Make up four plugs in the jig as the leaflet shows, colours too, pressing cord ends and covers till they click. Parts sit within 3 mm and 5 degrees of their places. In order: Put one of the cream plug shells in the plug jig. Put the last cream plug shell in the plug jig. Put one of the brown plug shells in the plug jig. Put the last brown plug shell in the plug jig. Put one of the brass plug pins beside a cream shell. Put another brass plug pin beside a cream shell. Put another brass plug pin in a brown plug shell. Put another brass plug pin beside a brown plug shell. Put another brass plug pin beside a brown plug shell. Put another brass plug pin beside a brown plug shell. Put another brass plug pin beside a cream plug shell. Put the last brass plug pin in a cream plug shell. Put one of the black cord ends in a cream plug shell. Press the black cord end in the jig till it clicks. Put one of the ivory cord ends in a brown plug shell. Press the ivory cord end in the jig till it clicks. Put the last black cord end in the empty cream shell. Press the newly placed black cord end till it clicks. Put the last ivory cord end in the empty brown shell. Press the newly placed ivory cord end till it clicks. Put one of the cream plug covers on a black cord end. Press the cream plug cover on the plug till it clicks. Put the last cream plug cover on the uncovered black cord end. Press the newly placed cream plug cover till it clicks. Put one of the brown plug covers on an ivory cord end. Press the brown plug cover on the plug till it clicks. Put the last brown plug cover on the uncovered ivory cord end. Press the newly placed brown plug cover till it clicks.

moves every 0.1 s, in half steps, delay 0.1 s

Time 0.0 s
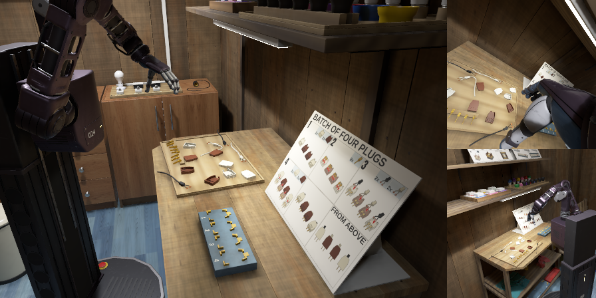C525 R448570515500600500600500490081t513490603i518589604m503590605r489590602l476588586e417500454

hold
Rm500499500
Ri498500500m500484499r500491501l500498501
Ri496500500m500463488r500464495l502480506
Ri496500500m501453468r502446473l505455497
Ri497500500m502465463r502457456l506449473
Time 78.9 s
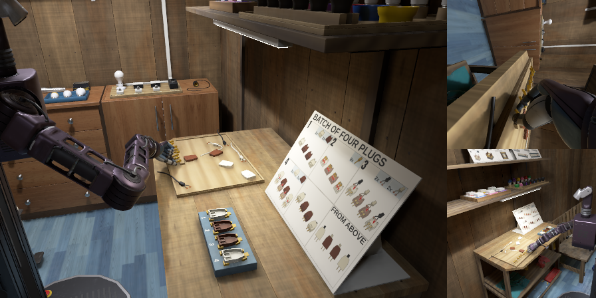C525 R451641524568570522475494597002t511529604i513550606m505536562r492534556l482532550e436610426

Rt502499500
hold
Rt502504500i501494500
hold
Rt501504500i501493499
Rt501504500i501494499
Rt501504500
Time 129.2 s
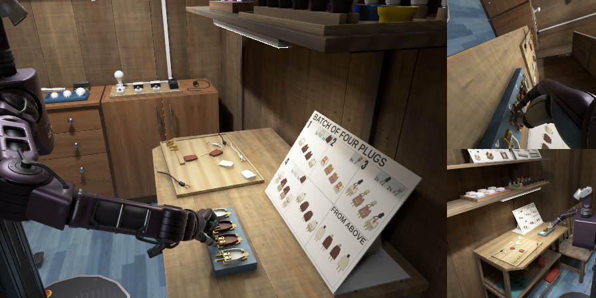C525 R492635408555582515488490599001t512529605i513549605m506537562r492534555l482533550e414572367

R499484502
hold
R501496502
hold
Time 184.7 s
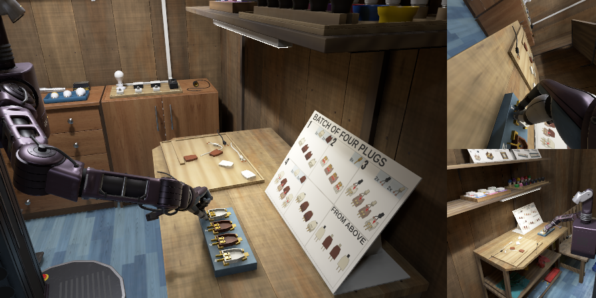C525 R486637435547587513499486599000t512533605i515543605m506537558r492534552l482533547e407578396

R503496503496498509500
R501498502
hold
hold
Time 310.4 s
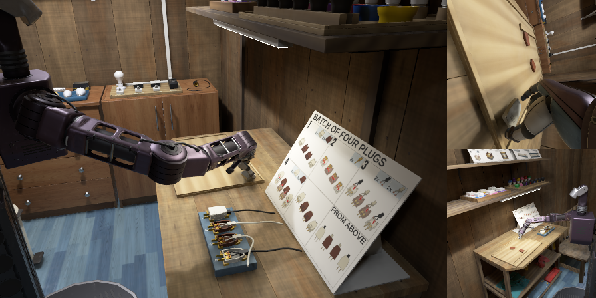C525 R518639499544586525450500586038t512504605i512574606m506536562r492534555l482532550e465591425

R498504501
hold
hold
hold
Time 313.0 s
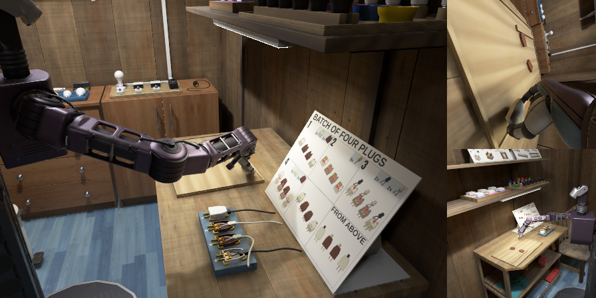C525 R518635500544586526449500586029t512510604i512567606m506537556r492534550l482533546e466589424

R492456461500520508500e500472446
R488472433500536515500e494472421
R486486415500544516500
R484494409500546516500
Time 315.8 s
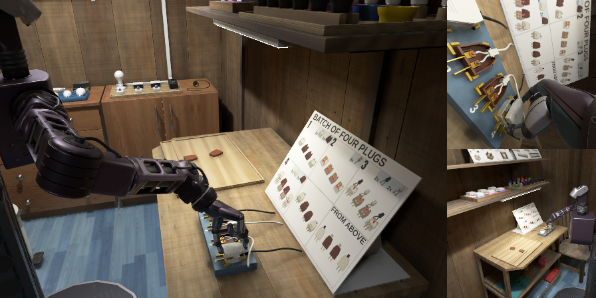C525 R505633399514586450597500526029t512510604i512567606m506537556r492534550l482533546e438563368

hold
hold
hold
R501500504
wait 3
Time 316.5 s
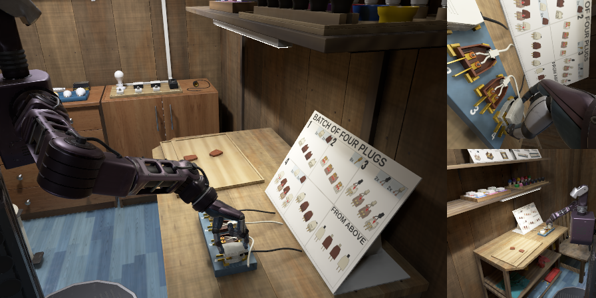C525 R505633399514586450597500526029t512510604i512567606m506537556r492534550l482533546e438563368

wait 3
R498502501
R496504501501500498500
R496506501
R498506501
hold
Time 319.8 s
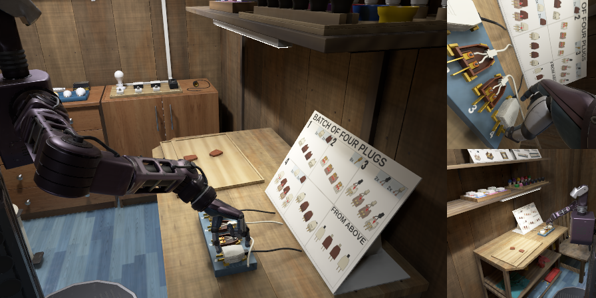C525 R505632399515586451597498526037t513506604i513573605m505537562r492534555l482532550e437562368

R494498502503500503500m500500501
R487496497510500508500
R480494493518500512500
R472492489523500517500e465480478
R470492487525500518500e464476481
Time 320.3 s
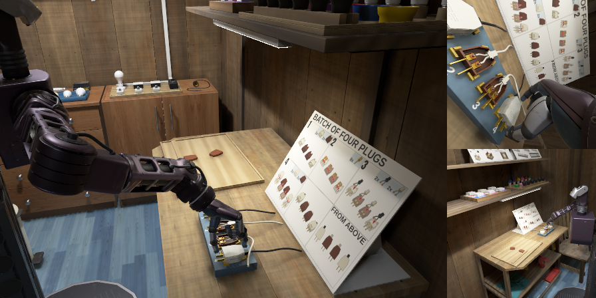C525 R503632398510590457597501526036t513506604i513573605m505537563r492534555l482532550e435560366

R473492491525502516500
R480498493518502512500
R491504498
R498510501
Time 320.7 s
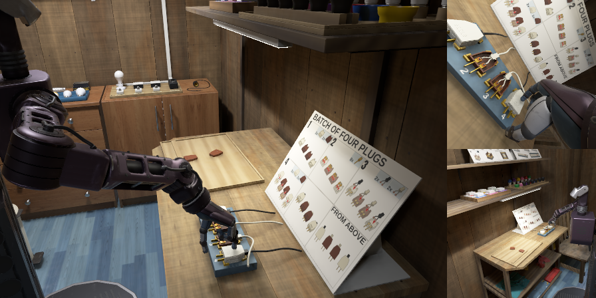C525 R497631396500596472596508526036t513506604i513573605m505537563r492534555l482532550e429555363

R499514502501500502500
R499516502i500501500
R498520501
R500522500
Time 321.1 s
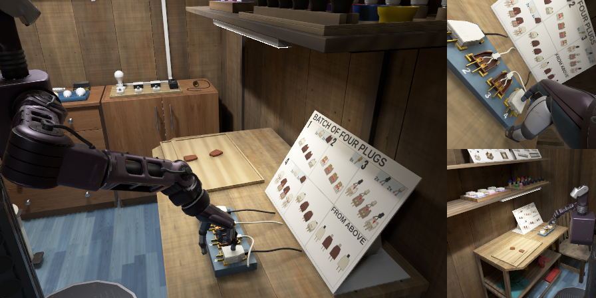C525 R497632396500596473596507526036t513506604i511572605m505537563r492534555l482532550e429556363

hold
R499512498
R499502498i503501501
R500494500i503501501
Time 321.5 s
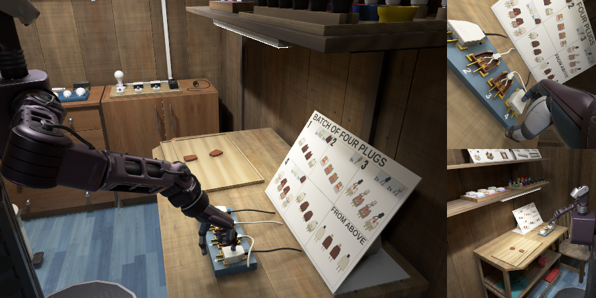C525 R497632396501596474596506526036t513506604i511573605m505537563r492534555l482532550e429556363

R498488501i503501501
R499486502
Ri500499500
Ri498499499
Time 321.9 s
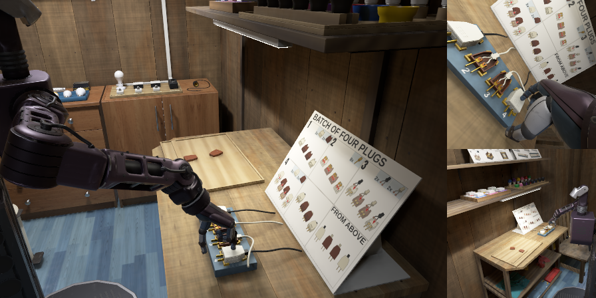C525 R497630396499596473596509526037t513506604i514574606m505537563r492534555l482532550e428555363

R499498502
Ri499500500
R501500502498500499500
R507502504492500494500
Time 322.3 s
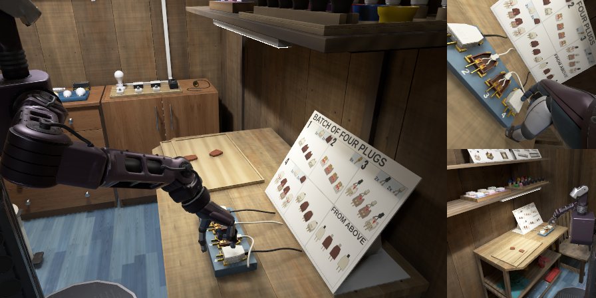C525 R496630396499596473596509526036t513506604i513573605m505537563r492534555l482532550e428555363

R515504509485500490500
R524506514477498485500
R529506515475498482500
R526506514475500482500
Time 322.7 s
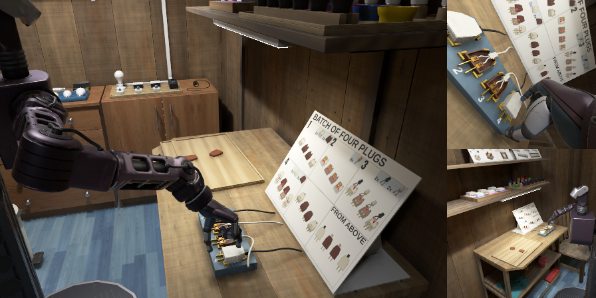C525 R501631397506592462596504526036t513506604i513573606m505537563r492534555l482532550e432558365

R522506513479500485500
R515512509487500491500
R505516503
R498516501
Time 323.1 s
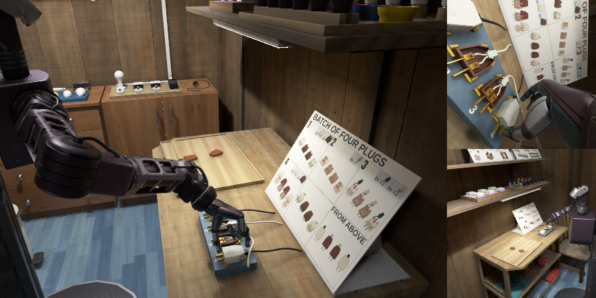C525 R505632399514586451597499526036t513506604i513573606m505537563r492534555l482532550e437563368

R498512501
R499508502
hold
hold
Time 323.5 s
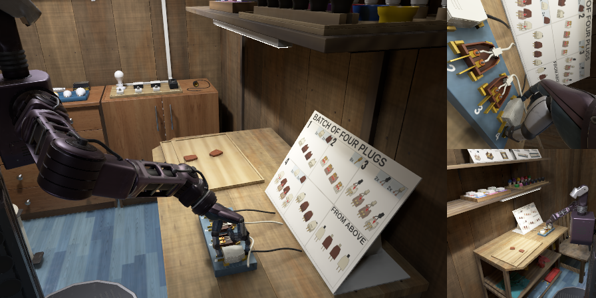C525 R505635399514586451597499526036t513506604i513573606m505537563r492534555l482532550e438564368

hold
Rt500505500i500496500
hold
Rt500505500i500496500
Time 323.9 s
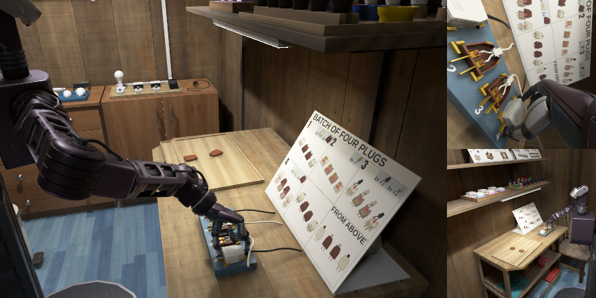C525 R505635399514586451597499526034t513508604i512572606m505537563r492534555l482532550e438564368

Rt500501500i500499500
Rt500506500i501494500m500500498r500500499l500501499
Rt500508500i501492500m500500497r500500497l500500498
hold
Rm500500497l501500498
Rm500500497r500500498l501500498
Rr500500498
Rm500500497r500500498l500500498
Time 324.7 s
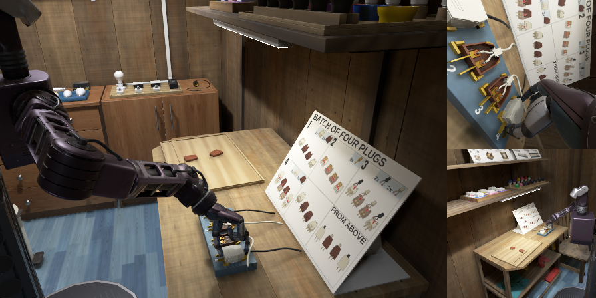C525 R505635399514586451597499526032t513510605i513572606m505537558r492534552l483533547e438564368

Rr500500498
Rm500500498
Rr499501498l500501499
hold
Rm500501499l500501499
Rr500501499l500501499
hold
hold
Rt501507499
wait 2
Ri500491500
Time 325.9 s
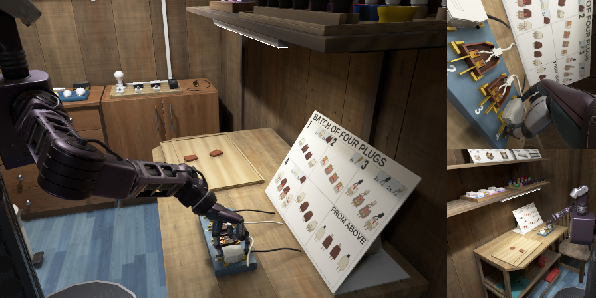C525 R505635399514586451597499526032t513510604i513572606m505538554r492535548l482535544e438564368

hold
hold
Rt500507500
hold
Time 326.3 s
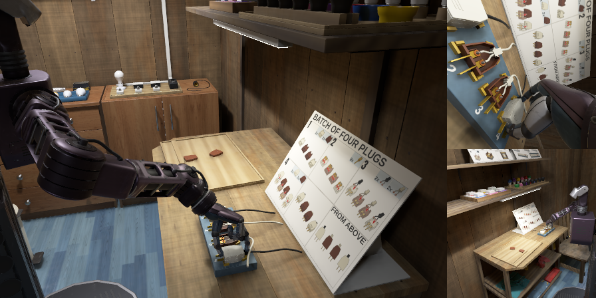C525 R505635399514586451597499526032t513510604i512571606m505538554r492535548l482535544e438564368

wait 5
Ri501492499
hold
hold
Ri501492500
hold
Rt499507499
hold
hold
Rt500507500i501491500
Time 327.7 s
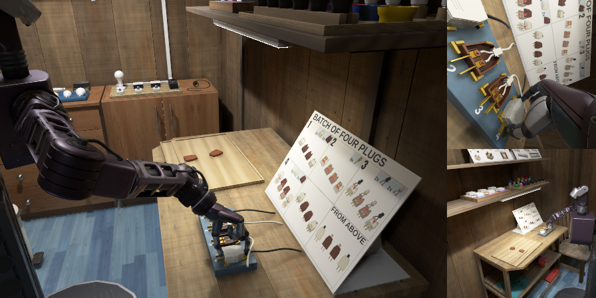C525 R505635399514586451597499526032t512510604i512572605m505538554r492535548l482535544e438564368

hold
Rt501507500
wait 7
R498498501
hold
R496496501i500492500
hold
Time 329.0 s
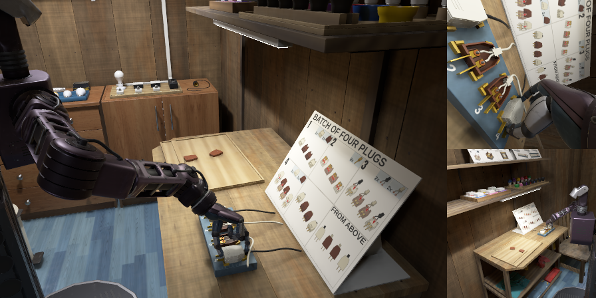C525 R505635399514586451597499526032t513510605i513572606m505538554r492535548l482535544e438564368

R499496502
R501496502
R501496502
R501496502
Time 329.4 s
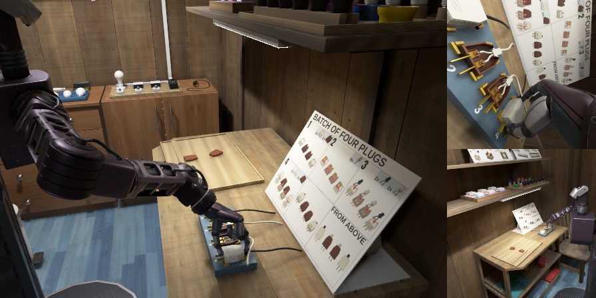C525 R505634399514586451597499526032t513510605i512572606m505538554r492535548l482535544e438563368

hold
hold
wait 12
R499502502
R499504502
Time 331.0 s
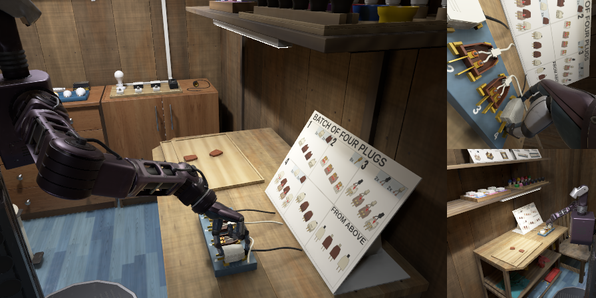C525 R505634399514586451597499526032t513510605i512572606m505538554r492535548l482535544e438563368

hold
R500502500
hold
hold
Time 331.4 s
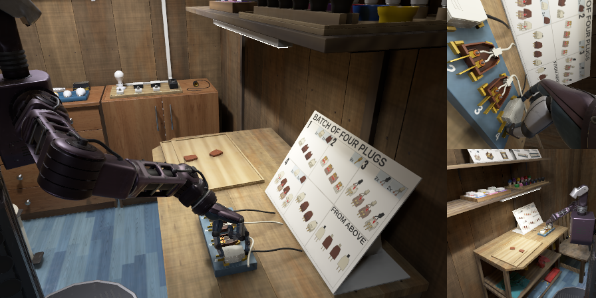C525 R505635399514586451597499526032t513510605i512572606m505538554r492535548l482535544e438564368

hold
Rt500504500i500495500
Rt500501500i500499500
R499496502t500499500i500502500
R499492502t500499500
R499486502i500501500
R498478501i500498500
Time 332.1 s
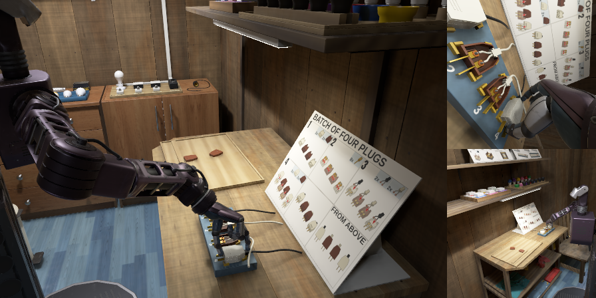C525 R505634399514586451597499526034t513509605i512574606m505538554r492535548l482535544e438563368

R498478501t500498500
Rt500497500m500499504r500500501l500500501
Ri501500500m500499506r500499505l501498503
R501500502m500499506l500499504
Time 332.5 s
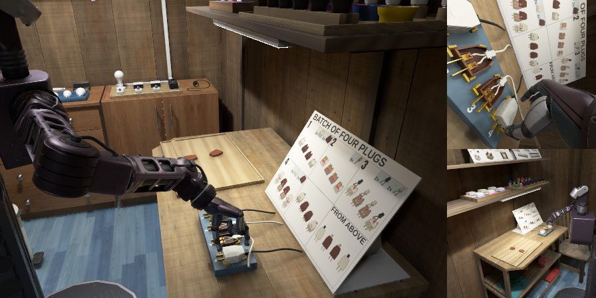C525 R505631399514586451597499526035t513507605i512572606m506537556r492535549l482534544e437562368

Ri500501500m500500504
R499498504t500504500i500496500m500500503r500500504l500500504
R495486514501494502500t500503500i500497500r500500503l501499502
R491476529503486503500i500498500
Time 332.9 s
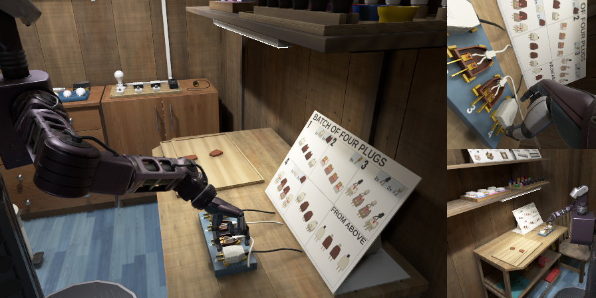C525 R505631399514586451597499526033t513508605i513570606m505537562r492534554l482533549e437562368

R483478552508474506500t500503500i500498500
R476488575511462510500t500507499i500493499m500500498r500500498l500501499
R472496588509456510500t500501500i500498500m499500500r500499500l500501500
R469498595511452510500i500501500l500500501
